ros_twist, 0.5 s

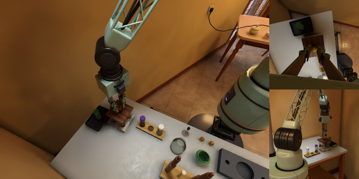R 688 455 169, 0 0 -100, -34 -94 0, 28. Camera 416 755 771, 32 -56 -76, -88 -47 -2

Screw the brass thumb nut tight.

twist: {linear: {x: 0.001, y: 0.000, z: 0.002}, angular: {x: 0.01, y: -0.01, z: -1.51}}
gripper: {position: 0.024}
